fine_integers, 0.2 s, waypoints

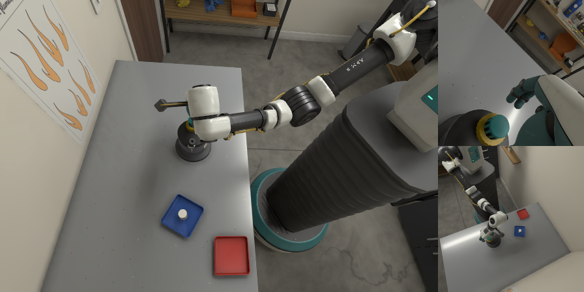R 526 -368 1012, 1 0 -100, -27 -96 0, 63, tips 15 8 124, 24 86 125, 6 86 125, -10 40 67, -21 39 60. Base. Camera 681 40 1605, -27 -40 -88, -90 43 9
52553,-36818,101158,-31110,4309,-111,6336,1508,780,12438,2378,8638,12514,601,8594,12536,-980,4018,6658,-2140,3897,5997,0,0,0

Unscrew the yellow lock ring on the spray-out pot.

52508,-36829,99273,-31048,4652,64,5511,1508,1335,12438,2378,8185,12514,600,8195,12536,-987,4010,6594,-2119,3874,5925,0,-1,1
